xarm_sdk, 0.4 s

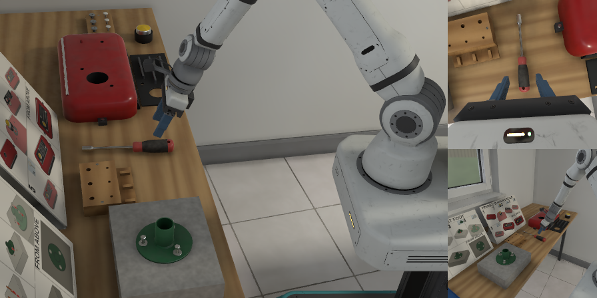R 578 -240 87, 39 2 -92, 4 -100 0, 57. Base. Camera 573 1061 1065, -10 -77 -63, -100 6 7
arm.set_servo_cartesian([577.9, -240.2, 86.7, -180.0, -22.8, 2.3])
arm.set_gripper_position(437)
base.move(0.0, 0.0, 0.0)

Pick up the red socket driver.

arm.set_servo_cartesian([571.9, -242.5, 36.4, -180.0, -22.8, 2.3])
arm.set_gripper_position(355)
base.move(0.2, 0.0, 0.0)
